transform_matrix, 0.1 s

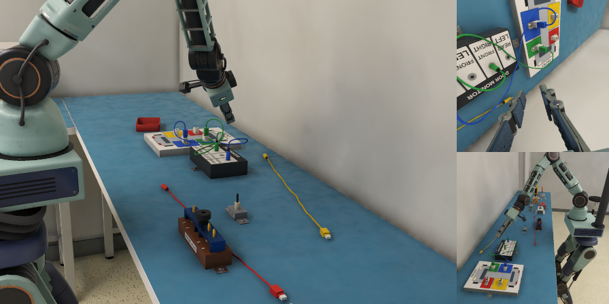R 587 245 154, 52 55 -65, -2 77 64, 32. Base. Camera -88 -997 479, 46 84 -30, 88 -48 2
matrix: -0.854 -0.016 0.521 0.587 0.324 0.766 0.555 0.245 -0.408 0.642 -0.649 0.154; gripper: 0.032
base: 0.000 0.000 0.000

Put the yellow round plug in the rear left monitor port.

matrix: -0.804 -0.302 0.513 0.602 0.102 0.780 0.618 0.221 -0.587 0.548 -0.596 0.147
